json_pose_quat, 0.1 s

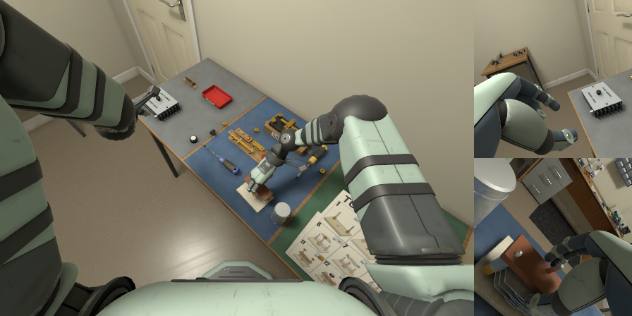R 429 -74 69, -3 12 -99, -64 76 11, 44, tips 12 10 105, 19 66 105, 6 67 106, -8 36 47. L 541 263 329, 53 -19 -83, -56 -81 -18, 18, tips 13 -18 105, 13 -61 106, 6 -37 62, -9 -34 55. Base. Head 0 58. Camera 124 0 746, 53 0 -85, 0 -100 0
{"right": {"position": [0.429, -0.074, 0.069], "rotation": [0.008, -0.341, 0.938, 0.061], "gripper": 0.044, "thumb": [0.012, 0.010, 0.105], "index": [0.019, 0.066, 0.105], "middle": [0.006, 0.067, 0.106], "ring": [-0.008, 0.036, 0.047]}, "left": {"position": [0.541, 0.263, 0.329], "rotation": [0.003, 0.905, -0.310, 0.292], "gripper": 0.018, "thumb": [0.013, -0.018, 0.105], "index": [0.013, -0.061, 0.106], "middle": [0.006, -0.037, 0.062], "ring": [-0.009, -0.034, 0.055]}, "base": [0.000, 0.000, 0.000], "head": [0.001, 1.013]}

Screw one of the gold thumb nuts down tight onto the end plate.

{"right": {"position": [0.428, -0.074, 0.069], "gripper": 0.050, "thumb": [0.012, 0.009, 0.105], "index": [0.019, 0.071, 0.105], "middle": [0.006, 0.071, 0.105], "ring": [-0.008, 0.035, 0.051]}, "left": {"rotation": [0.003, 0.904, -0.310, 0.293], "index": [0.012, -0.061, 0.105]}, "head": [-0.002, 1.011]}
